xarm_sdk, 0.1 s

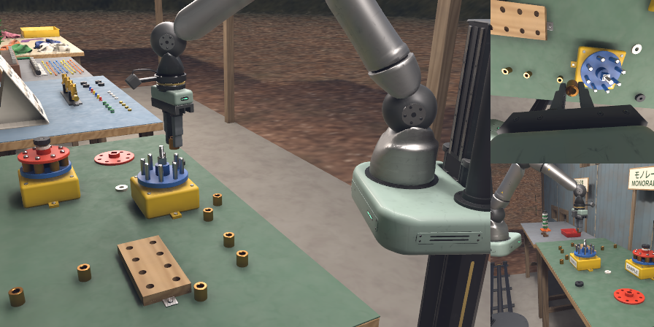R 571 -21 199, 0 0 -100, 59 -81 0, 23. Base. Camera 434 1013 527, -3 -94 -35, -100 3 0
arm.set_servo_cartesian([570.6, -21.5, 198.6, -179.9, -0.1, 36.3])
arm.set_gripper_position(177)
base.move(0.0, 0.0, 0.0)

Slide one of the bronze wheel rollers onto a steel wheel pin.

arm.set_servo_cartesian([600.3, -64.2, 200.5, -180.1, -0.2, 36.3])
arm.set_gripper_position(0)
